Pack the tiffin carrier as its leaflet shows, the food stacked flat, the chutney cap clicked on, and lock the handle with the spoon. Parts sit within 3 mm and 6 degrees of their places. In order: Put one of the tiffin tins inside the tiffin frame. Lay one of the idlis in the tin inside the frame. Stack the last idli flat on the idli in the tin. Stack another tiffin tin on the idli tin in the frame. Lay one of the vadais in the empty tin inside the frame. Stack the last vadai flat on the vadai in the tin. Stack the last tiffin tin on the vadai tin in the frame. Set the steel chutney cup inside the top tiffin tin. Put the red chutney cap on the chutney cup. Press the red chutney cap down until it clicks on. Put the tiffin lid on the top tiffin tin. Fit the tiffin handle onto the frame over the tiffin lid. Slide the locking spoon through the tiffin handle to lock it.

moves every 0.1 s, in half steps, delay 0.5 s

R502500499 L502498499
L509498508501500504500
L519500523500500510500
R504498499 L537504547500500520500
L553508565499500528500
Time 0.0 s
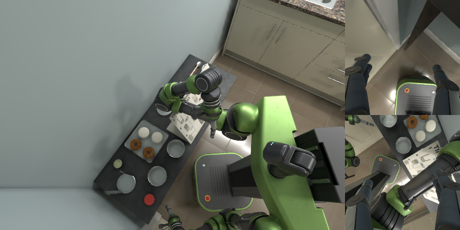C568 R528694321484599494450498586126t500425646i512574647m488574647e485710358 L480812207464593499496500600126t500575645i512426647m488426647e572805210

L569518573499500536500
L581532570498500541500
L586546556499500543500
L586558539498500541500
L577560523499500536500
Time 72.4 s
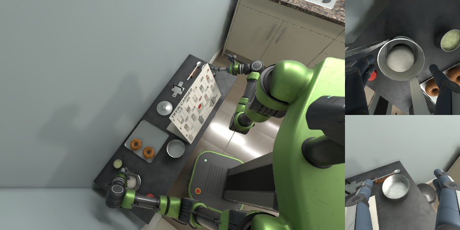C568 R574748443450545574583500556126t500425646i512574647m488574647e587742334 L426769262500600500475500597117t500568646i512433647m488434646e512735227

L496498509501482503500
L498500506500488500500
L500500500500492500500
hold
L501498498
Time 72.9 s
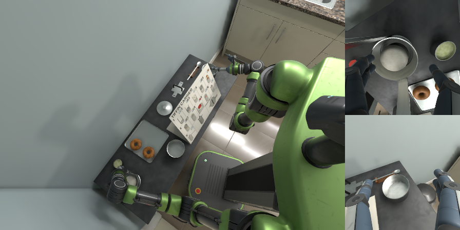C568 R574748443450545574583500556126t500425646i512574647m488574647e587742334 L424769266500600500454500589117t500568646i512433647m488434646e513735229

hold
hold
L501514498
L501528498
L502536497
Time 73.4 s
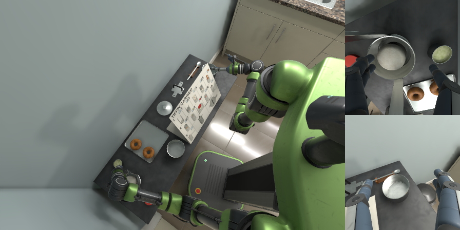C568 R574748443450545574583500556126t500425646i512574647m488574647e587742334 L424769267500600500449500586117t500568646i512433647m488434646e513735229

L501530498
L500518500
L496506502
L496500502
L496500502
hold
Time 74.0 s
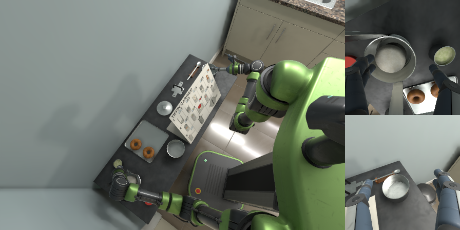C568 R574748443450545574583500556126t500425646i512574647m488574647e587742334 L424774267500600500449500586117t500568646i512433647m488434646e514736229

L500498500i500501500
L501486498
L502472497m500501501
L502466497
L502468497
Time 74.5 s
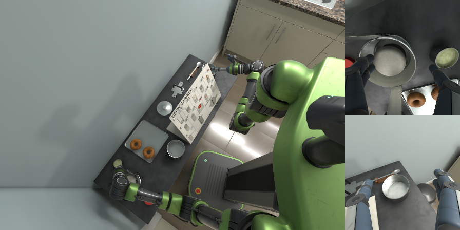C568 R574748443450545574583500556126t500425646i512574647m488574647e587742334 L423775267500600500449500586118t500568646i512433647m488433646e514735229

L501478498
L501488498
hold
hold
hold
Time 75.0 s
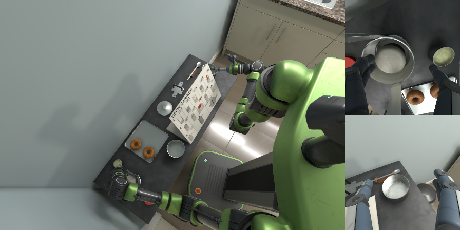C568 R574748443450545574583500556126t500425646i512574647m488574647e587742334 L423771267500600500449500586117t500568646i512434647m488434647e513735230

R491510499t500503501i500498501m500498501 L504488493500508500500
R481522500500498500500t500512504i500491503m500491503 L508476488500516500500
R467538503t500504501i500498501m500498501 L510456480500526500500
R460548503500496500500t500512504i500490503m500491503 L514444475500534500500
R460548503t500496497i500501498m500501498 L516434472500542500500
R463542502500496500500t500503500i500498500m500498500 L523434465500544500500
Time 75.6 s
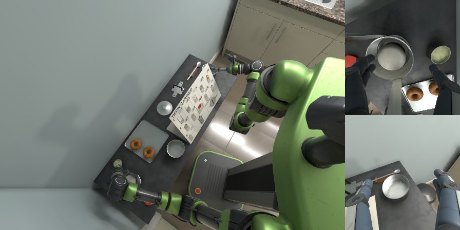C568 R574749443450545574583500556126t500426646i512573647m488573647e587742334 L423769267500600500449500586117t500568646i512434647m488434647e513735230

R473530501t500514502i500490502m500490502 L547450449500532500500
R483520501t500501500i500500499m500500499 L577470433501520498500
R494510498t500492497i500505498m500505498 L599488421
L607496419500502500500
Rm500505498 L606502428497500508500
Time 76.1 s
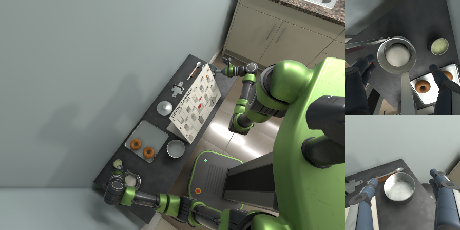C568 R567757444448545573582500558116t500434648i512566649m488567649e585742332 L425759263499600500469500595117t500568646i512434647m488434647e510734228

Rt500497499i500502499 L603508443495500518500
L592512469495502530500
L579512489494504539500
L568512501493504543500
L563514505492504545500
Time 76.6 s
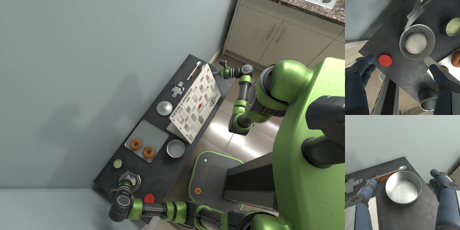C568 R564761445448545572581500559121t500431646i512569647m488569647e585742331 L442754249498600501481499598117t500568646i512434647m488434647e525740222

L562514507492502545500
L561514506492502545500
L561514506494504546500
L561516506494504546500
L559520505494504546500
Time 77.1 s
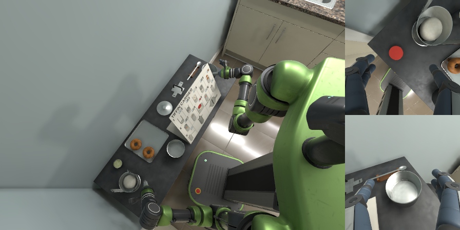C568 R564761445448545572581500559124t500429646i512570647m488570647e585742331 L460756244474596497484499599117t500568646i512434647m488434647e557742219

L557522504494504546500
L554526501492504545500
L549528501494502542500
L539526502495502537500
L531522503497502531500
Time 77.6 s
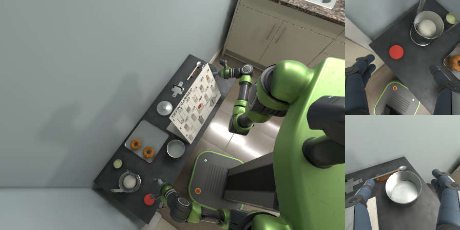C568 R564761445448545572581500559124t500429646i512570647m488570647e585742332 L473760246440580492486499599117t500568646i512434647m488434647e589732207

L521514504498504522500
L516510505499504516500
hold
hold
L501500498
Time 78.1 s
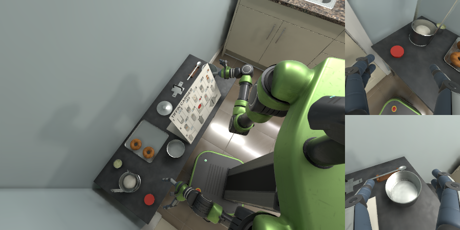C568 R564761444448545572581500559124t500429646i512570647m488570647e585742332 L483765246420559490488500599117t500568646i512434647m488434647e598719183

hold
hold
hold
hold
hold
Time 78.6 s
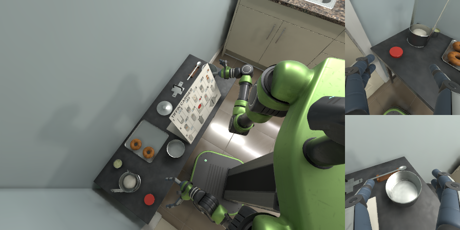C568 R564761444448545572581500559124t500429646i512570647m488570647e585742332 L485766247416553491490500599117t500568646i512434647m488434647e594718176

L499500502
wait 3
R496514502 L499500497
R494532506499498502500
R490554508
R490566512
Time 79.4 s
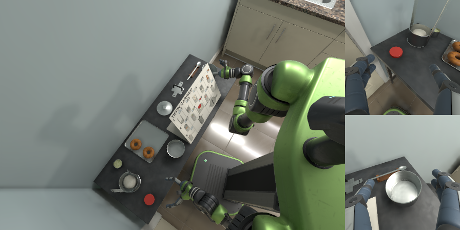C568 R564761444448545572581500559124t500429646i512570647m488570647e585742332 L485766247416553491490500599117t500568646i512434647m488434647e594718176

R491568511 L500500500
R491562511
R494546506
R495530504
R499514502
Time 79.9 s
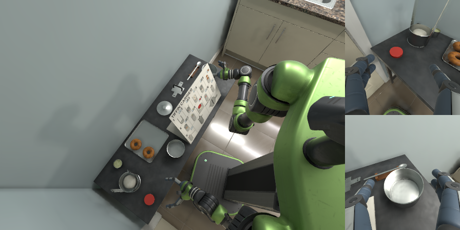C568 R562769446447545571580501559124t500429646i512570647m488570647e585742333 L485766247416553491490500599117t500568646i512434647m488434647e594718176

hold
R500500500
hold
hold
Rt500508500i500492500m500491500
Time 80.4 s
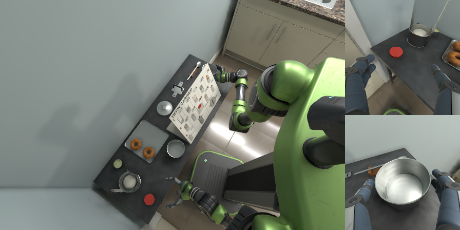C568 R561779448447545572580501559124t500429646i512570647m488570647e586742335 L485766247416553491490500599117t500568646i512434647m488434647e594718176

Rt500512500i500488500m500488500
Rt500511500i500489500m500488500
Rt500508500m500495500
Rt500503501i500498501m500498501
Rt500509503i500494502m500494502
Rt500513503i500490502m500490502
hold
Rt500514501i500488501m500488501
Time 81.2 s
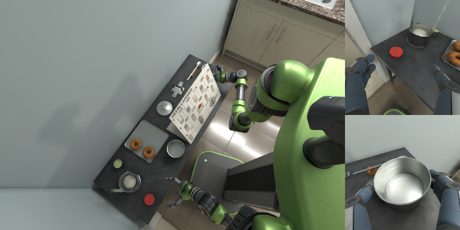C568 R561779448447545572580501559107t500438645i512561647m488561647e586742335 L485766247416553491490500599117t500568646i512434647m488434647e594718176

hold
Rt500513501
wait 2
R501478498
R500452500
R499416502
R496390502500498500500
R484374511500492500500
R473368520500486500500
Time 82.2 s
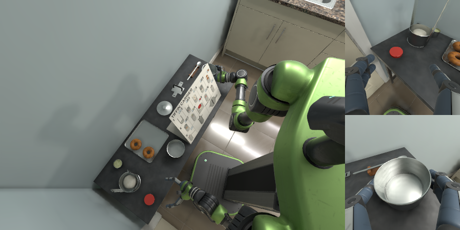C568 R561778448447546571580501559104t500439646i512560647m488560647e586742335 L485766247416553491490500599117t500568646i512434647m488434647e594718176

R461370532502480501500
R456374538502478501500
R452374541502476501500
R451374540500476500500
R447374530500474500500
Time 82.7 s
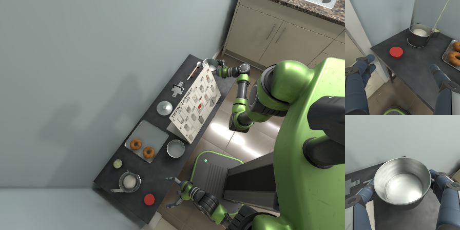C568 R559756449445546569578501562104t500439646i512560647m488560647e586742338 L485766247416553491490500599117t500568646i512434647m488434647e594718176

R441380517500474500500
R432398484502476501500
R424422448502478501500
R421452413502482501500
R423474391502486501500
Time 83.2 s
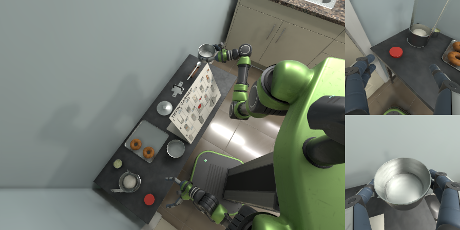C568 R549732457435546560568501573104t500439646i512560647m488560647e587736359 L485766247416553491490500599117t500568646i512434647m488434647e594718176

R427490381500488500500
R428496380500488500500
R428496382499488502500
R427496381501488503500
R427496381499488502500
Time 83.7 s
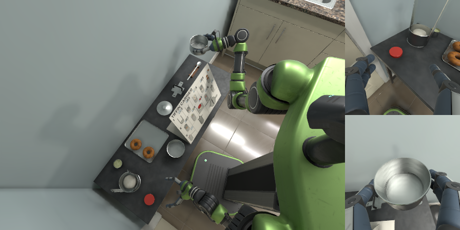C568 R534714449426546549555500584104t500439646i512560647m488560647e583735362 L485766247416553491490500599117t500568646i512434647m488434647e594718176

R428496380500486500500
R430496381500486500500
R430496381502488501500
R428496382499488502500
R428496382499488502500
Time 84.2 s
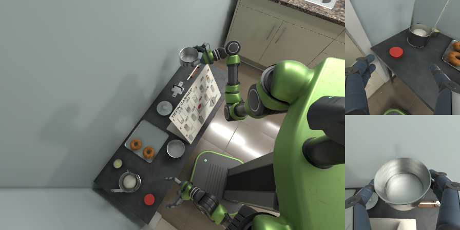C568 R518713424422545543548500588104t500439646i512560647m488560647e580740345 L484766247416553491490500599117t500568646i512434647m488434647e594718176

R428496382499488502500
R428496382500488500500
R428496382500488500500
R428496382500488500500
R428496382499488502500
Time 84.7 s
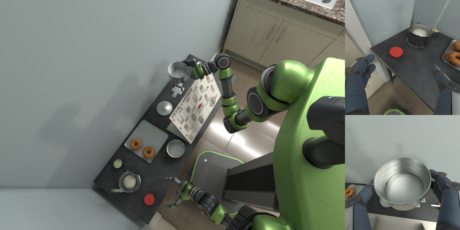C568 R500713395418546535540500592104t500439646i512560647m488560647e580742332 L484766247416553491490500599117t500568646i512434647m488434647e594718176

R428498382501488503500
R428498382501486503500
R428498382500486500500
R428498382500486500500
R432500380500486500500
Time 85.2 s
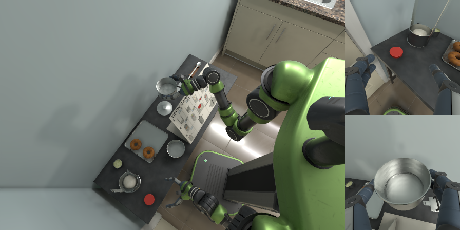C568 R486712372416546529533500594104t500439646i512560647m488560647e583743324 L484766247416553491490500599117t500568646i512434647m488434647e594718176

R448512378499484502500
R466526376499482502500
R497546379500478500500
R523560387500474500500
R546572396500472500500
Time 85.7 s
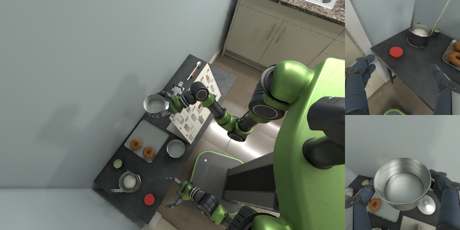C568 R469712344413545521523500597104t500439646i512560647m488560647e582743325 L484766247416553491490500599117t500568646i512434647m488434647e594718176

R554576402499472502500
R556576405500474500500
R555572412500476500500
R547562423500478500500
R540552435498482499500
